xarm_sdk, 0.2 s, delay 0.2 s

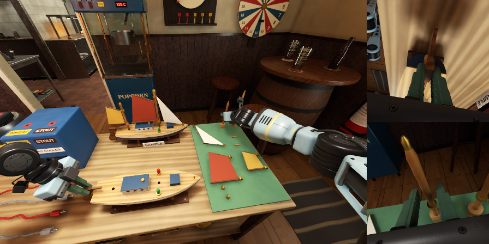R 800 -351 116, 86 4 -50, 4 -100 -1, 27. L 435 296 116, 0 -35 -94, 100 -1 0, 11. Base. Head -8 39. Camera 188 -11 586, 77 -10 -63, -13 -99 0
right.set_servo_cartesian([800.3, -351.3, 115.8, -179.4, -59.7, 1.8])
right.set_gripper_position(208)
left.set_servo_cartesian([435.3, 295.8, 116.3, 179.9, 20.2, 89.7])
left.set_gripper_position(85)
base.move(0.0, 0.0, 0.0)
head.move(-7.7, 39.3)

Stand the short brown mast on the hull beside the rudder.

right.set_servo_cartesian([800.9, -351.8, 115.0, -179.6, -59.8, 1.9])
right.set_gripper_position(138)
left.set_servo_cartesian([435.4, 296.8, 113.3, 179.9, 20.2, 89.7])
left.set_gripper_position(63)
head.move(-7.6, 39.2)
